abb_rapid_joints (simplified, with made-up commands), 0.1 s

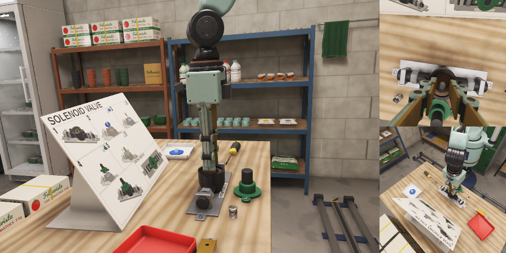R joints -21 37 115 0 28 21, 671 246 94, 0 0 -100, 0 -100 0, 30. Torso joints 162. Camera 520 949 362, 27 -93 -23, -96 -27 -6
MoveAbsJ [-21.0,37.4,115.1,0.2,27.7,20.7], v10, fine, tool0;
g_MoveTo 29.7;
Set_torso [162.1];

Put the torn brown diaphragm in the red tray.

MoveAbsJ [-21.0,37.7,115.3,0.2,27.0,20.8], v50, fine, tool0;
